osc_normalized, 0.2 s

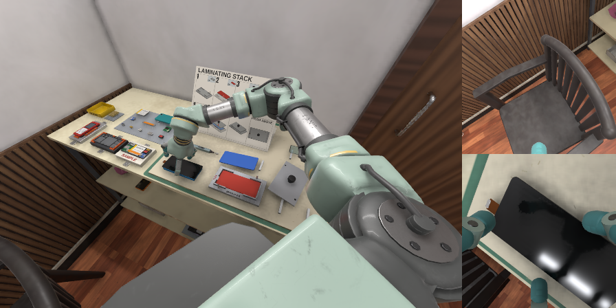R 585 -114 52, 31 21 -93, -78 -51 -37, 85, tips 0 -51 146, 44 25 146, -44 26 147. L 353 489 335, 79 20 -58, 35 -92 16, 142, tips 0 82 147, 71 -41 147, -71 -41 147. Base. Head -33 47. Camera 93 -44 576, 57 -38 -73, -55 -83 0

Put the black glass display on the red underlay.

[-0.002, -0.001, -0.019, 0.000, 0.000, 0.000, -0.20, 0.000, 0.000, 0.000, 0.000, 0.000, 0.000, 0.000, 0.000, 0.000, 0.000, 0.000, 0.000, 0.000, 0.000, 0.000, -1.00, 0.000, 0.000, 0.000, 0.000, 0.000, 0.000, 0.000, 0.000, 0.000, 0.000, 0.000, 0.000, 0.000, 0.000]
